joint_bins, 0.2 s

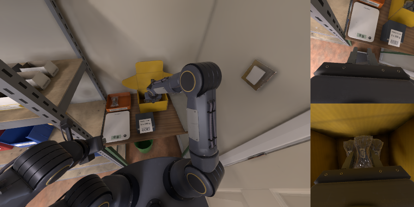R joints -26 43 -14 95 -34 27 42, 574 -94 923, 41 0 -91, -2 -100 -1, 46. L joints -43 -37 1 140 -33 68 57, 241 189 1082, 48 -6 -87, 10 -99 12, 28. Torso joints 516. Base. Head -11 50. Camera 47 -14 1525, 62 -12 -77, -19 -98 0

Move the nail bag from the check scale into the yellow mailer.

129 116 135 123 133 149 131 107 128 128 128 128 128 128 128 64 128 128 128 128 128 128
